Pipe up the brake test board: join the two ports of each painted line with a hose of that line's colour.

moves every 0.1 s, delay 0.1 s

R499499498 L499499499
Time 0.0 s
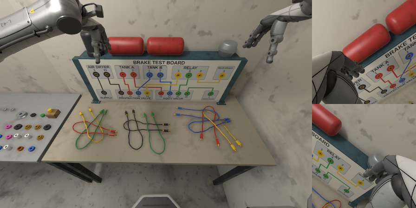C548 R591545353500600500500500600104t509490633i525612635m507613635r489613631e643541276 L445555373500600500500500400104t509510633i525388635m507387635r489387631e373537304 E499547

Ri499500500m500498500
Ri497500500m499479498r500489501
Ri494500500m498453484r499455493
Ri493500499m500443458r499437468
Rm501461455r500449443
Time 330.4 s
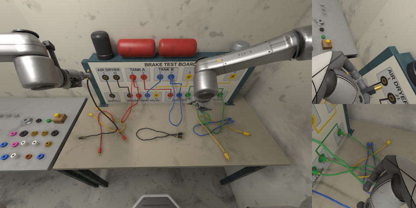C548 R549614351465583543592539500011t516531623i518571624m507547580r489544571e610517310 L424580364549550571585454474001t518461622i519438623m507451567r489454560e358512272 E499547

L516551518488500498500e520516545
L517551519488500498500e523517545
L518549519488500498500
L518548520488500497500
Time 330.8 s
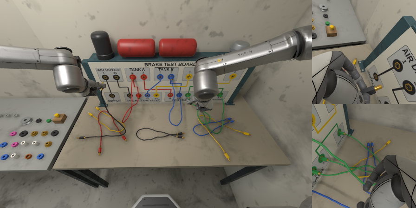C548 R549614351465583543592539499011t516531623i518571624m507547580r489544571e610517310 L432605373550561561584448483001t518461622i519438623m507451567r489454560e369520294 E499547

L519548521488500497500
L520547522488500497500
L521546523487500497500
L521546525487500496500
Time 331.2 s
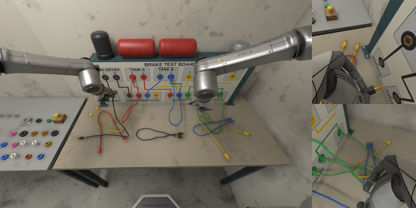C548 R549614351465583543592539500011t516531623i518571624m507547580r489544571e610517310 L440626382553569549581442494001t518461622i519438623m507451567r489454560e379532308 E499547

L522545526487500495500
L523544528486500495500
L523540528487500495500
L519531524492500496500
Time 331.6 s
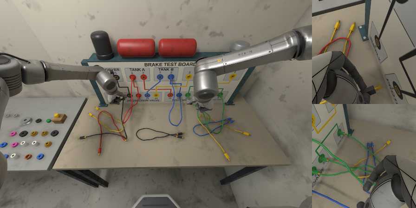C548 R549614351465583543592539500011t516531623i518571624m507547580r489544571e610517310 L450645393558574534577437506001t518461622i519438623m507451567r489454560e393549319 E499547

L514520517
L507508508
hold
Lt505472484i506526482
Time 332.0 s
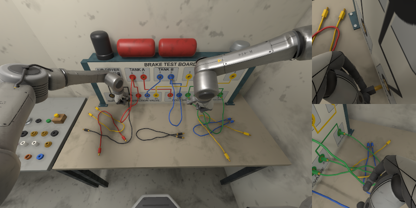C548 R549614350465583543592539500011t516531623i518571624m507547580r489544571e610517309 L453651397559574532576436508001t518461622i519438623m507451567r489454560e399556321 E499547

Lt505476488i505521487m500500499r500499499
Lt504482492i503517491m500500498r500499498
L500499500t504486494i503512494m500500499r500499499
Lt504486494i501513493
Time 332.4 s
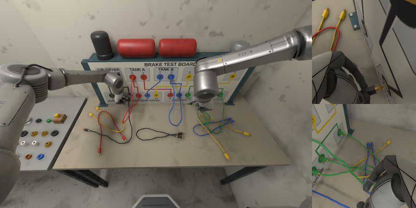C548 R549614351465583543592539500011t516531623i518571624m507547580r489544571e610517310 L453651397559574532576436508001t518461622i524438624m507451566r489453559e399556321 E499547

Lt504486494m500500501r500500501
Lt504486494
Lt504486494i500513493m500501501
Lt504486494
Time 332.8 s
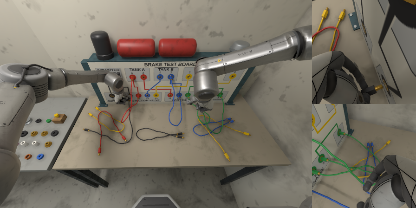C548 R549614351465583543592539500011t516531623i518571624m507547580r489544571e610517310 L453651397559574532576436507001t518461622i521438624m507451567r489453559e399556321 E499547

Lt505486494m500500501
Lt505486494
Lt505486494
Lt505486494
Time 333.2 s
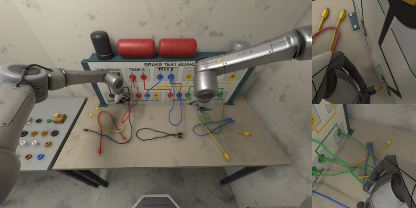C548 R549614351465583543592539500011t516531623i518571624m507547580r489544571e610517310 L453651398559574532576436507001t518461622i519438623m507451568r489453559e399556321 E499547

Lt505486494
Lt505486494r500501501
Lt505486494
Lt505486494i502512494
L500498501501500500500t505486494
L500498503502500501500t504486494
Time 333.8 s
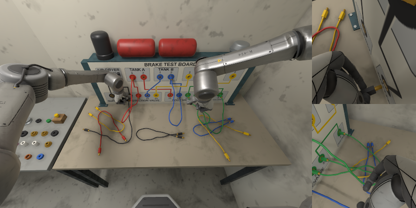C548 R549614351465583543592539500011t516531623i518571624m507547580r489544571e610517310 L453651398559574532576436507001t518461622i519438623m507451568r489454560e399556321 E499547

L500498504t505486494
L500498503501500500500t505486494
L500498502t505486494
L500499502t505486494
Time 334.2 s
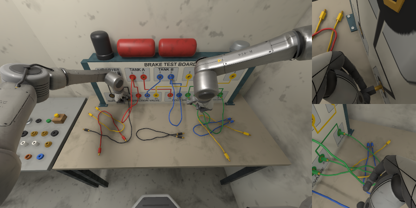C548 R549614351465583543592539500011t516531623i518571624m507547580r489544571e610517310 L453650400559574534577436506001t518461622i519438623m507451568r489454560e399556322 E499547

L500499503t505486494
L500499503t505486494
Lt505484493i503514493
Lt505481491i504517490
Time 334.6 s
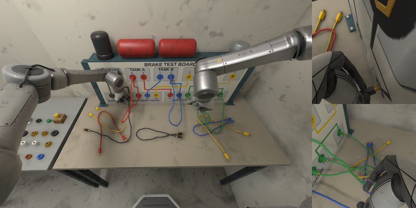C548 R549613351465583543592539500011t516531623i518571624m507547580r489544571e610517310 L453650401559574534577436506001t518461622i519438623m507451568r489454560e400557322 E499547

Lt505478489i504520488
Lt506475487i505523486
Lt506472485i506525483
Lt506469483i506528481
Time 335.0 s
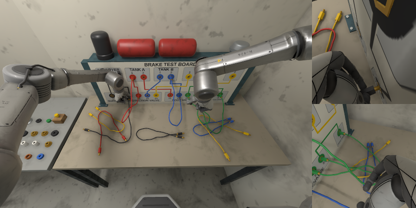C548 R549614351465583543592539500011t516531623i518571624m507547580r489544571e610517310 L453650401559574534577436506001t518461622i519438623m507451568r489454560e400557322 E499547

hold
hold
L500499502505496501500t507469482i507529479
L499498503510493501500t507468481i507530478
